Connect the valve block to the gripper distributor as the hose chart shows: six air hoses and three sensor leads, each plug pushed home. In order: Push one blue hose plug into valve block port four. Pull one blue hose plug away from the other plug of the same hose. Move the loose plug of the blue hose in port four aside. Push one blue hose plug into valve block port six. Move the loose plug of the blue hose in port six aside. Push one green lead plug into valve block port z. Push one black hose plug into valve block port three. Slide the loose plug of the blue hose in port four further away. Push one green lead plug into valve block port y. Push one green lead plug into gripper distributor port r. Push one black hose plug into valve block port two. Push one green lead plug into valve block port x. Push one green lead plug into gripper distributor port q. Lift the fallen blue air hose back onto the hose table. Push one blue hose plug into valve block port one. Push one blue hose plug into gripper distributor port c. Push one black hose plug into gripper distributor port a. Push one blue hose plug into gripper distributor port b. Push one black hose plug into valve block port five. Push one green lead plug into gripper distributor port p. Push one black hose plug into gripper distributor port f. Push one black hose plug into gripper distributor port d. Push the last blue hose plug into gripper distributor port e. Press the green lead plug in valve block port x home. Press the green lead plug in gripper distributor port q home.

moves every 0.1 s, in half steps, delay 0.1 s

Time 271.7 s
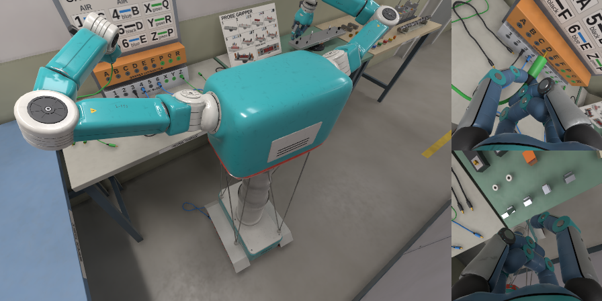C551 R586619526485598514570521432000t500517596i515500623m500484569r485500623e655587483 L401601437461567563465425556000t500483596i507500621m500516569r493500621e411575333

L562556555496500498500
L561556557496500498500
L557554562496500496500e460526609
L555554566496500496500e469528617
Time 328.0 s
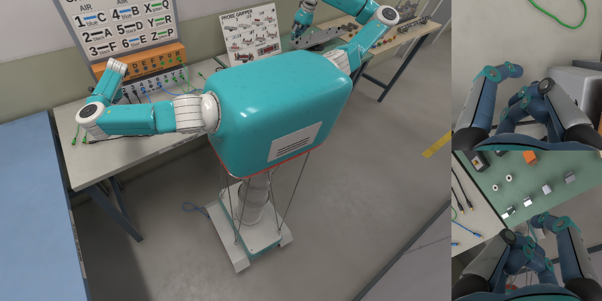C551 R586619526485598514570521432000t500518596i515500623m500484568r485500623e655587483 L363666453450587501413450501000t500482596i515500623m500516568r485500623e398622381

L465498463500442500500
L465498465498442500500
L465498465498442500500
L467500462498442502500
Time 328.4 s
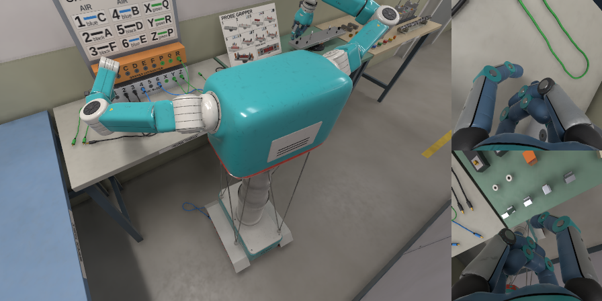C551 R586619526485598514570521432000t500518596i515500623m500484567r485500623e655587483 L356666445454587481419450468000t500483596i515500623m500516568r485500623e399622385

L465498461500442502500
L465500463500442500500e505486536
L463500463500442500500e505478542
L463502461498442502500
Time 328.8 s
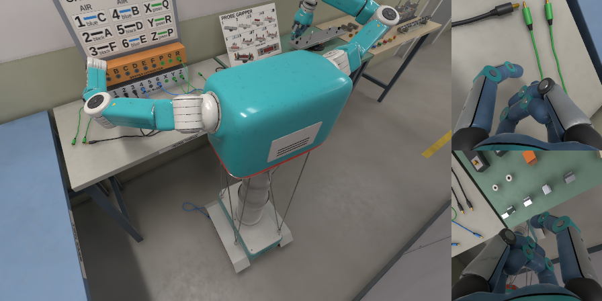C551 R586619526485598514570521432000t500518595i515500623m500484568r485500623e655587483 L349666436466587463441450436000t500482596i515500623m500516568r485500623e400621391

L463512459500444502500
L471532462500460500500
L480548469500476500500
L488544479
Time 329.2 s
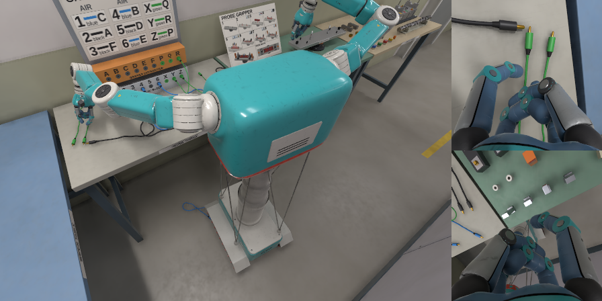C551 R586619526485598514570521432000t500518596i515500623m500484567r485500623e655587483 L342672428482587454467450420000t500482596i515500623m500516568r485500623e404619402

L495530488500498502500
L500514494
hold
L500498498500500500500
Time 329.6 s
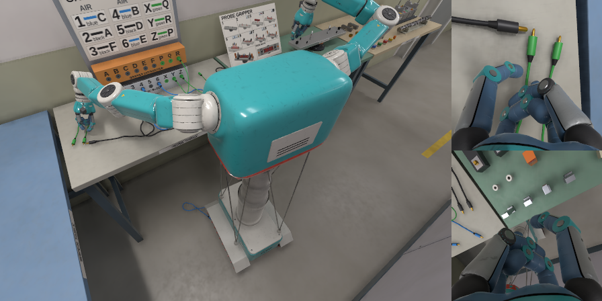C551 R586619526485598514570521432000t500518596i515500623m500484567r485500623e655587483 L341678426482587453470450419000t500483596i515500623m500516568r485500623e406621405

L500498498
hold
hold
L500500494500498500500
L499504488500496500500
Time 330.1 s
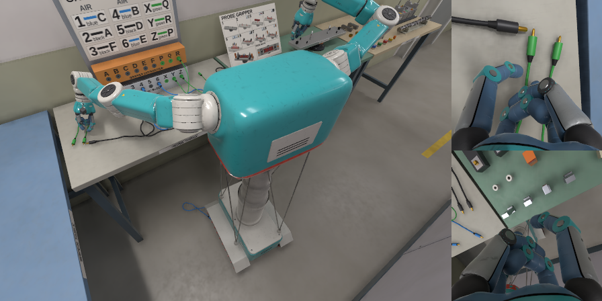C551 R586619526485598514570521432000t500518596i515500623m500484568r485500623e655587483 L341678426482587453470450419000t500482596i515500623m500516568r485500623e406621405

L497508484500494500500
L497510482500494500500
L497510482500494500500
L497512482
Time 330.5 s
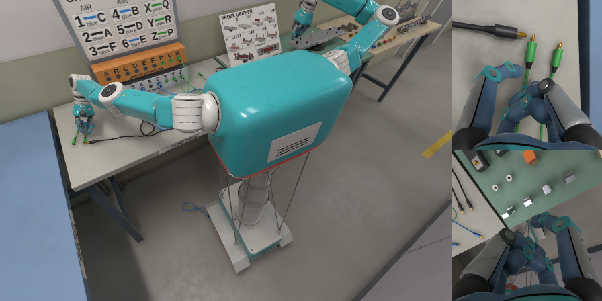C551 R586619526485598514570521432000t500518596i515500623m500484567r485500623e655587483 L341681423485587452473450418000t500483596i515500623m500516568r485500623e406622406

L497514486500498500500
L497516488500498500500e516500523
L499512492e514502521
L500510494e507502508
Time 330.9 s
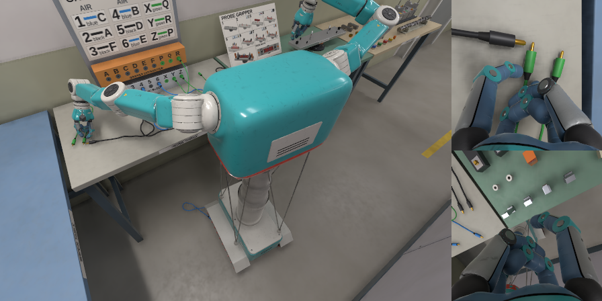C551 R586619526485598514570521432000t500518595i515500623m500484568r485500623e655587483 L340684420486587452475450417000t500482596i515500623m500516568r485500623e408622408

Le506502504
L502506496i500500501r500500501
hold
Li501500502r499500502
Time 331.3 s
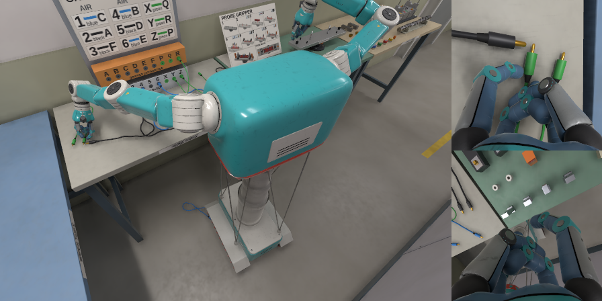C551 R586620526485598514570521432000t500518596i515500623m500484567r485500623e655587483 L340685420485587452475450417000t500483596i515500623m500516568r485500623e409622410

hold
L502510494i502500502r498500502e493510485
L502512494e488514473
Le492512481
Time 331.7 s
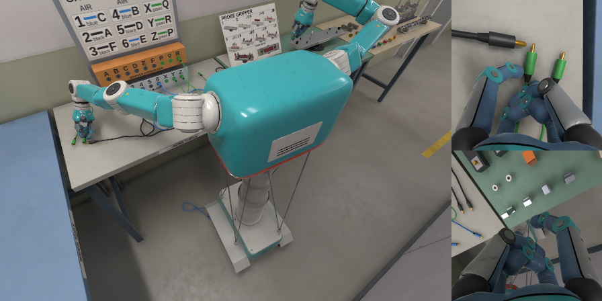C551 R586620526485598514570521432000t500518595i515500623m500484567r485500623e655587483 L340684420485586452475450417000t500482596i514500624m500516568r485500624e408623408

hold
Li502500499r499500499
Li503500499
Li493500498r509500498
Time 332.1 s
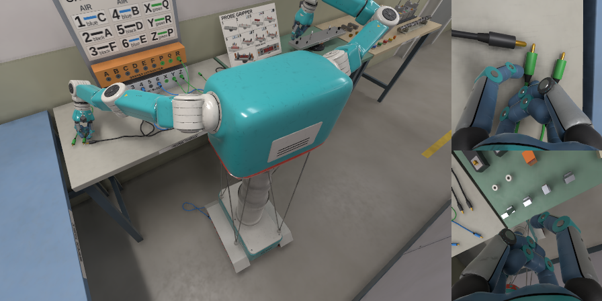C551 R586620526485598514570521432000t500518596i515500623m500484567r485500623e655587483 L340685420485586452475450417000t500482596i514500623m500516568r485500623e407623407

Li488500495r512500495
Li489500496r511500496
Lr512500494
Lr511500495
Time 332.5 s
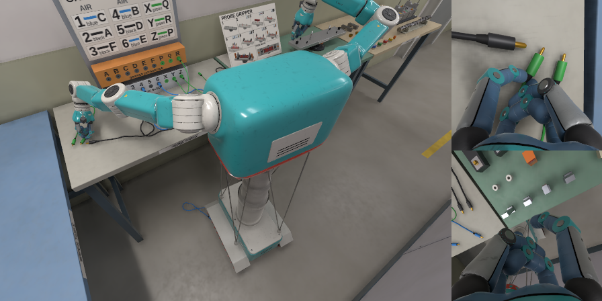C551 R586619526485598514570521432000t500518596i515500623m500484567r485500623e655587483 L340685419485586452475450417000t500483596i508500620m500516568r492500620e407623407

hold
Li495500498
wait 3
Li486500491r514500491
hold
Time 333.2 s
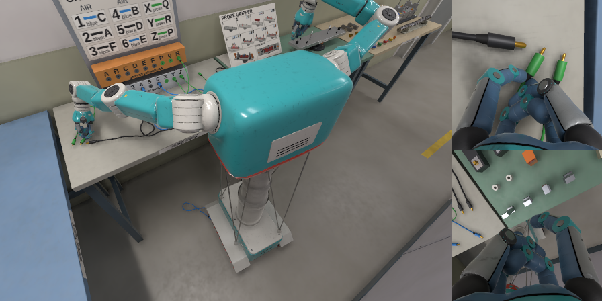C551 R586619526485598514570521432000t500518596i515500623m500484567r485500623e655587483 L340685419485586452475450417000t500483596i509500620m500516568r493500620e407623407

Lt500494489
hold
hold
Li487500492r513500491
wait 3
L500498500
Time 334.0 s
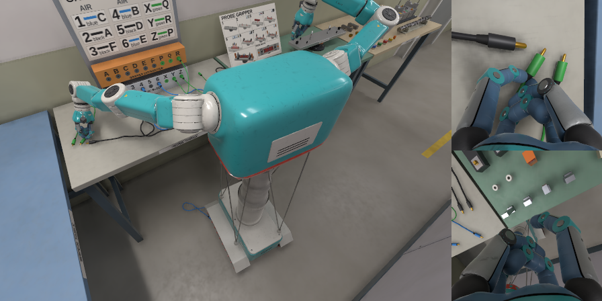C551 R586619526485598514570521432000t500518596i515500623m500484567r485500623e655587483 L340685419485586452475450417000t500482596i508500620m500516568r494500620e407623407

L500488502500502500500
L500468506498510500500
L503450508496518500500
L505440512496522502500
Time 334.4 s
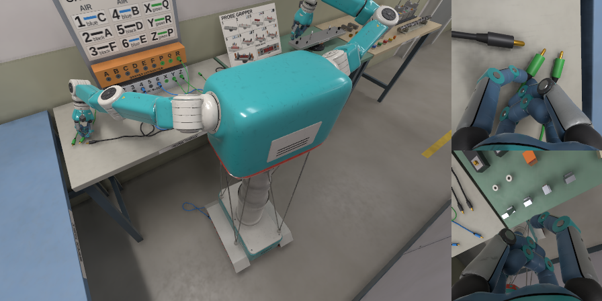C551 R586619526485598514570521432000t500518596i515500623m500484567r485500623e655587483 L340681420483586452471449419000t500483596i508500620m500516568r494500620e403622399

L507424517494532502500
L510406523492542505500i486500491
L514394525492548505500
L516390525492548505500r514500491
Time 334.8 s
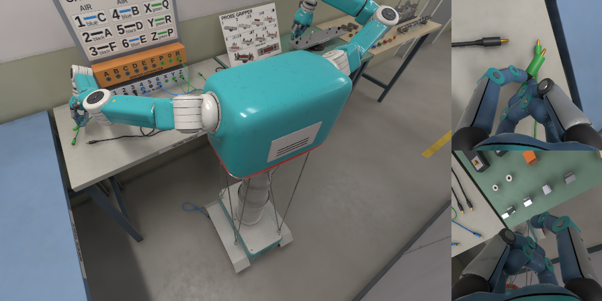C551 R586619526485598514570521432000t500518595i515500623m500484567r485500623e655587483 L341663425467583454452444433000t500482596i508500620m500516568r494500620e398615388

L516390523494548506500e487460465
L518388523494550506500e489450467
L520388521496548506500e491438467
L524390520496548506500
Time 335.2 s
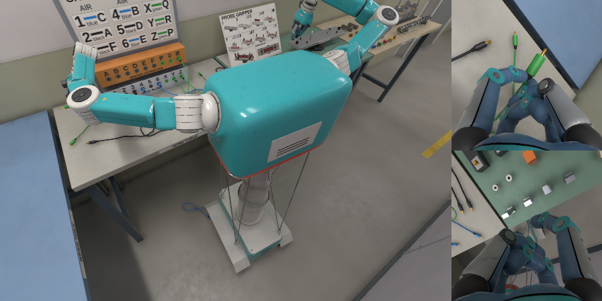C551 R586619526485598514570521432000t500518596i515500623m500484567r485500623e655587483 L344642430450579464436439454000t500482596i508500620m500516568r494500620e396607382

L532402520496548506500
L540412519498548506500
L554428518500550504500
L568442517500550502500
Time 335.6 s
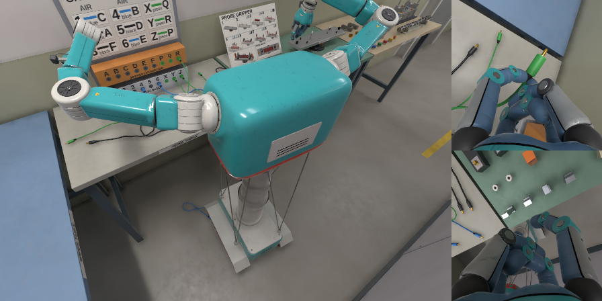C551 R586619526485598514570521432000t500518596i515500623m500484567r485500623e655588483 L350621435436575483427434481000t500483595i508500620m500516568r494500620e396597375

L579460514500548502500
L587472515502548500500
L591478515502550498500
L596482517500550498500
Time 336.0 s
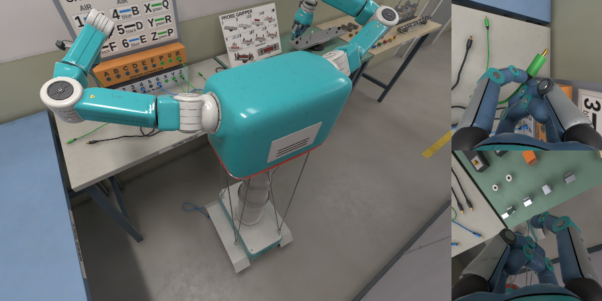C551 R586619526485598514570521432000t500518596i515500623m500484567r485500623e655588483 L370611440434574512427433513000t500482596i508500620m500516568r494500620e397591364

L600490522500548500500
L605498530500548500500
L605512540500544498500
L602524546500538498500e495514544
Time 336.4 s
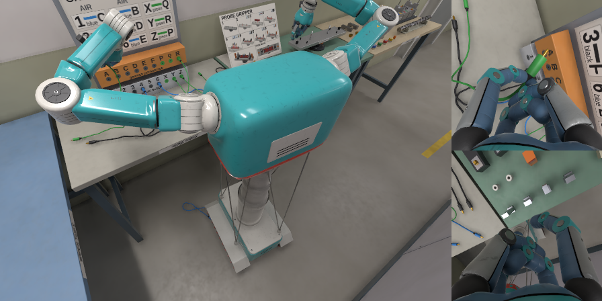C551 R586619526485598514570521432000t500518596i515500623m500484567r485500623e655588483 L392610447442574534437433539000t500482596i508500620m500516568r494500620e396591366

L598534553500534498500
L595542555500530498500
L591550557500526498500
L587552561500524498500
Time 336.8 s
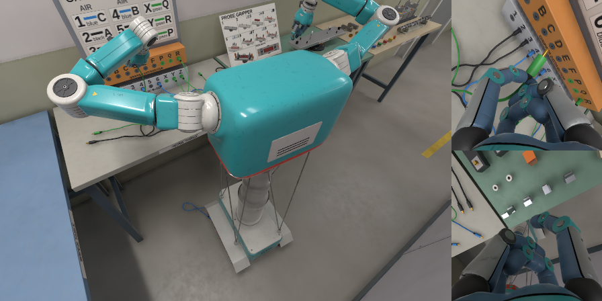C551 R586619526485598514570521432000t500518595i515500623m500484567r485500623e655587483 L411618457452575546446434552000t500483596i508500620m500516568r494500620e396595377

L577556566498524498500
L566564569498522498500
L546574573498516496500
L528582576496510496500
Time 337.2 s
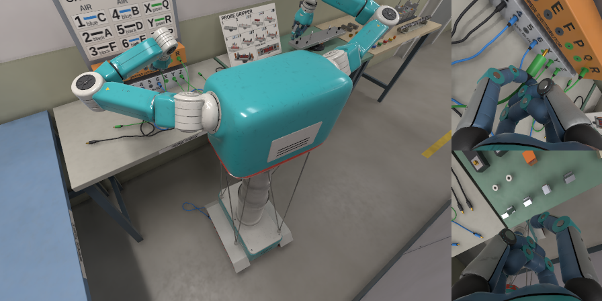C551 R586619526485598514570521432000t500518596i515500623m500484567r485500623e655587483 L429633475463576553456436563000t500482596i508500620m500516568r494500620e401608398

L516588575496506496500
L507592570496506496500e527542542
L496598556492504495500e524542530
L489598545489502493500
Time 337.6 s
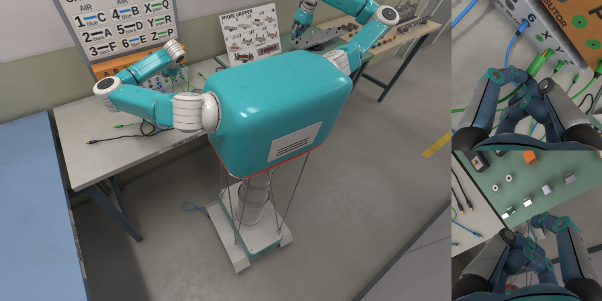C551 R586619526485598514570521432000t500518596i515500623m500484567r485500623e655587483 L432653491468580551457440568000t500483596i508500620m500516568r494500620e407618408

L487588535494500494500
L486568527496500496500
L489544519
L491524511
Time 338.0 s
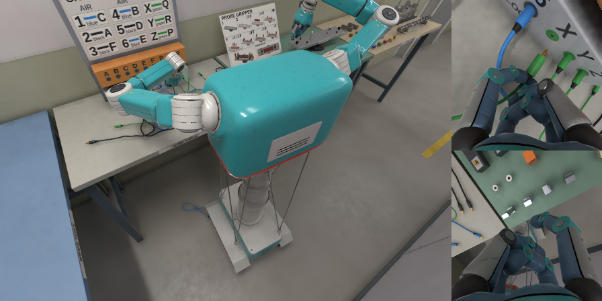C551 R586619526485598514570521432000t500518595i515500623m500484567r485500623e655587483 L430670498471584546455445571000t500483596i508500620m500516568r494500620e410625411

L496510504
hold
hold
hold
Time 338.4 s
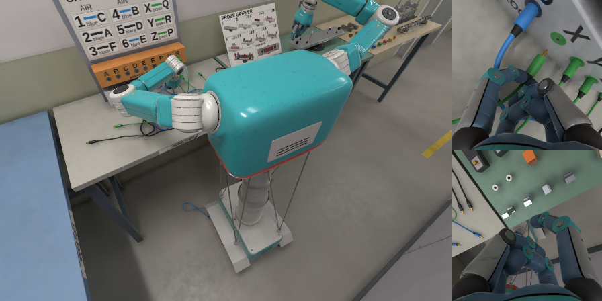C551 R586619526485598514570521432000t500518596i515500623m500484567r485500623e655587483 L428674500471584546455446571000t500482596i508500620m500516568r494500620e411627411

L498496500
L496496502500502502500
L496496506502504502500
L496498506502506500500
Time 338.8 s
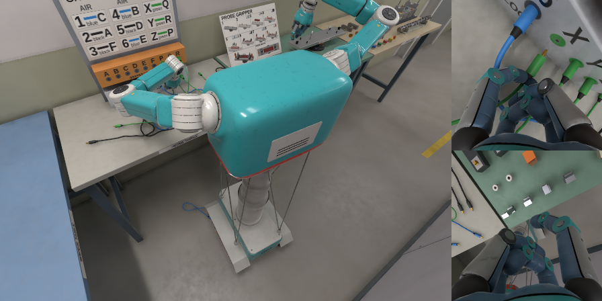C551 R586619526485598514570521432000t500518595i515500623m500484567r485500623e655587483 L428674500471584547456445571000t500483596i508500620m500516568r494500620e411627411

L494498506502506500500
L495496508502506502500
L495496508
L495496508500502500500
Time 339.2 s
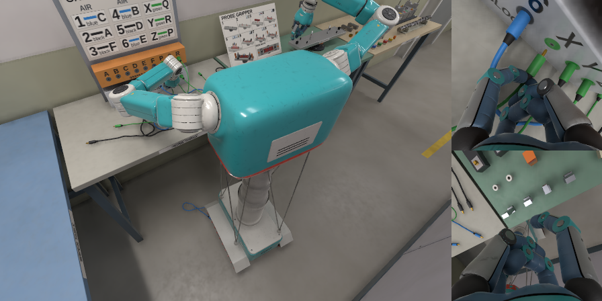C551 R586619526485598514570521432000t500518596i515500623m500484567r485500623e655587483 L427674502473583549460444572000t500482596i508500620m500516568r494500620e411626411

L495496508
L496496506
L496494506
L496492506
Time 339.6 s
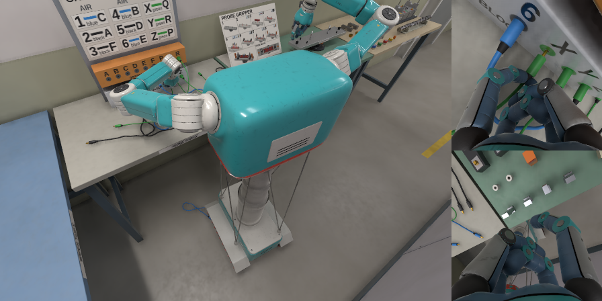C551 R586619526485598514570521432000t500518596i515500623m500484567r485500623e655587483 L426674504473583549460444573000t500482596i508500620m500516568r494500620e412626412

L496492504
hold
hold
L498496502
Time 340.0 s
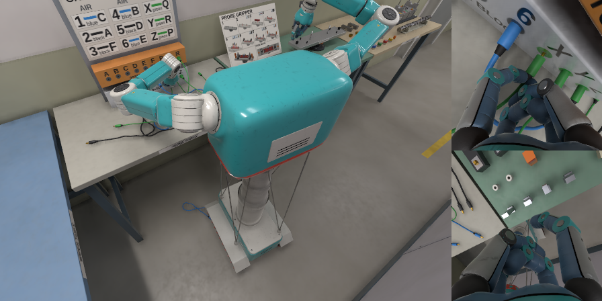C551 R586619526485598514570521432000t500518595i515500623m500484567r485500623e655587483 L425673504473583549460444573000t500483595i508500620m500516568r494500620e412626413

hold
L496496506
L493496511
L491496515
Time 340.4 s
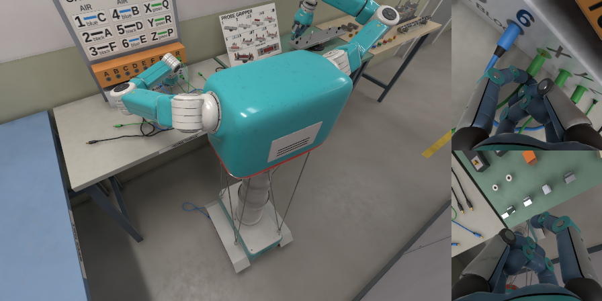C551 R586619526485598514570521432000t500518596i515500623m500484567r485500623e655587483 L425673505473583549460444573000t500482596i508500620m500516568r494500620e412626413

L489496517
L489496519
L491496515
L489496515
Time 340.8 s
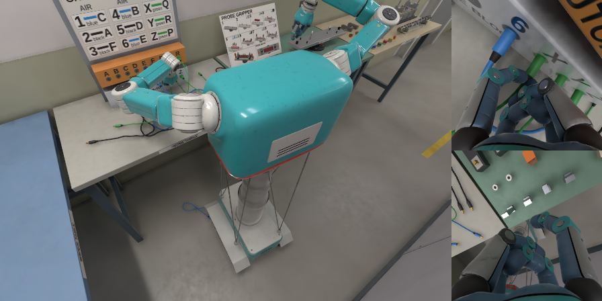C551 R586619525485598514570521432000t500518595i515500623m500484567r485500623e655587483 L424673506474584548460445573000t500482596i508500620m500516568r494500620e413625414

hold
L493496511
L496496504
L498496498
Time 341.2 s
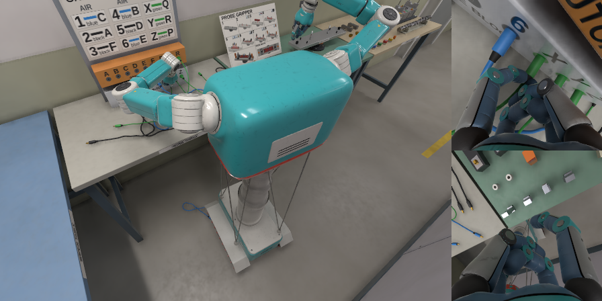C551 R586619525485598514570521432000t500518596i515500623m500484567r485500623e655587483 L424673506474584548460445573000t500483596i508500619m500516568r494500620e413625414

L502496496
L502496496
hold
hold
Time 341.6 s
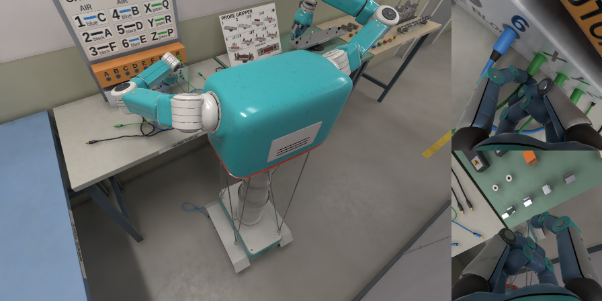C551 R586619526485598514570521432000t500518596i515500623m500484567r485500623e655587483 L424673506473583549460444573000t500482596i508500620m500516568r494500620e412626413

Li507500500r493500500
hold
Lr493500500
Li508500501m500500508r491500502
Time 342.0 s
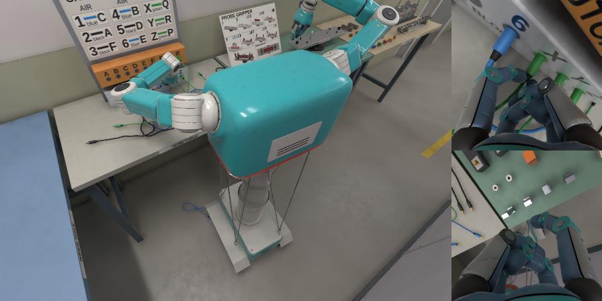C551 R586619526485598514570521432000t500518596i515500623m500484567r485500623e655587483 L424673506473583549460444573000t500483596i512500619m500516568r489500619e412626413

L500498498i503500502r495500503
Li501500503r498500503
Li498500502r501500502
Li498500502
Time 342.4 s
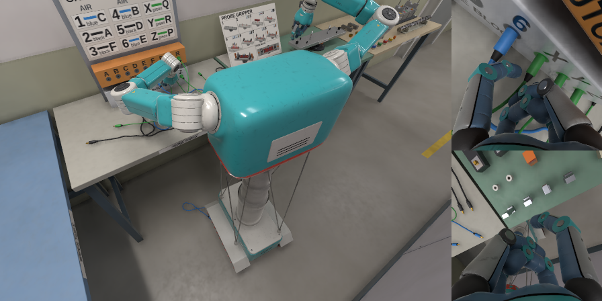C551 R586619526485598514570521432000t500518596i515500623m500484567r485500623e655587483 L424673506473583549460444573000t500483596i517500621m500516568r483500622e412626413

hold
hold
L505486492
L507474481
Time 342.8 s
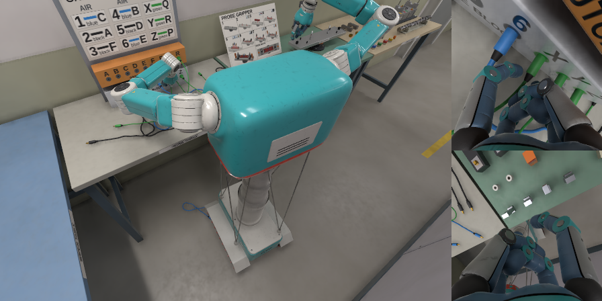C551 R586619526485598514570521432000t500518595i515500623m500484567r485500623e655587483 L424673506473583549460444573000t500482596i515500623m500516568r485500623e412626413

L501458464500490500500
L490450443498478500500
L468460422498462498500
L449478408498448498500
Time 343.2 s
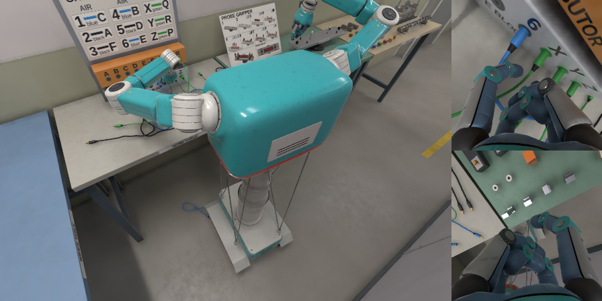C551 R586619526485598514570521432000t500518596i515500623m500484567r485500623e655587483 L424665498469583546455444570000t500482596i515500623m500516568r485500623e408622409

L438488402498440498500t500494489m500500508e472488450
L436490403498440498500
L436490403496440496500
L436490401498440496500
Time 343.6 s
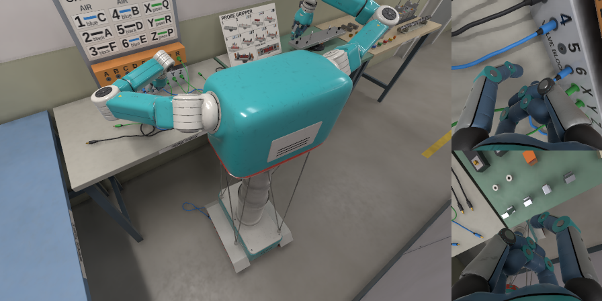C551 R586619526485598514570521432000t500518596i515500623m500484567r485500623e655587483 L410662474453584527426446541000t500482596i515500623m500516568r485500623e401619395

L436492401498440498500
L436494403498442498500
L439500410498446496500
L442510418498450496500
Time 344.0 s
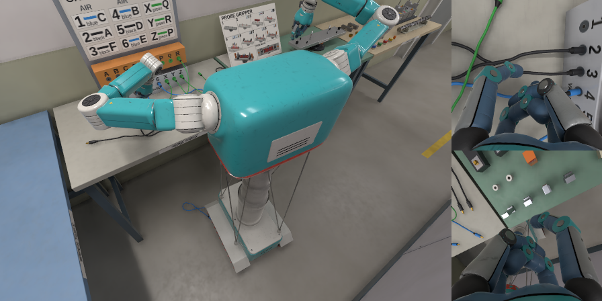C551 R586619526485598514570521432000t500518596i515500623m500484567r485500623e655587483 L396661452449586504415448506000t500482596i515500623m500516568r485500623e397617382

L453530441500464498500
L467544464500480500500
L481542483
L490530495
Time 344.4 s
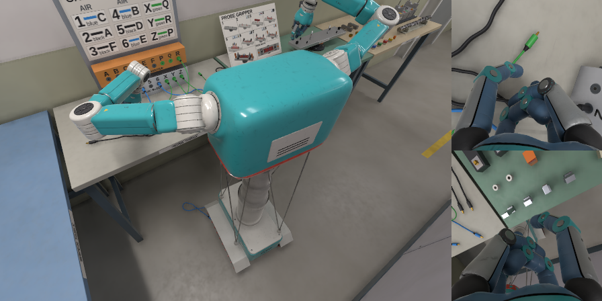C551 R586619526485598514570521432000t500518596i515500623m500484567r485500623e655587483 L387667441450586493415450486000t500482596i515500623m500516567r485500623e397618376

L496516500500500500500
hold
hold
hold
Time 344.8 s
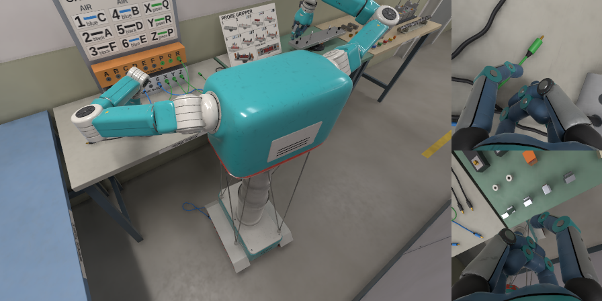C551 R586619526485598514570521432000t500518595i515500623m500484567r485500623e655587483 L386672441450586492415450486000t500482596i515500623m500516568r485500623e397620375

L494498496
L486500495
L480502496
L478504496
L475504494
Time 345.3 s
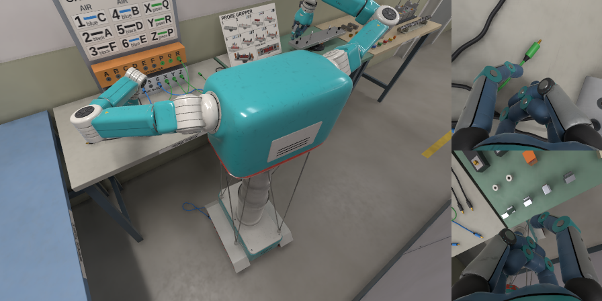C551 R586619526485598514570521432000t500518596i515500623m500484567r485500623e655587483 L383672440450586492415450486000t500482596i515500623m500516567r485500623e397620374

L477504494
L482508495
L488516497
L494520496
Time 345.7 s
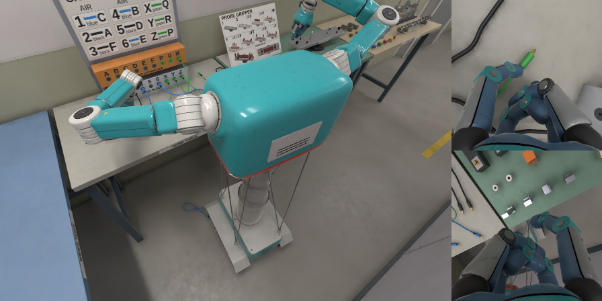C551 R586619526485598514570521432000t500518596i515500623m500484567r485500623e655587483 L378674439450586492415450486000t500482596i515500623m500516568r485500623e397620373

L498522498
L500522498
L500522498
L500522498
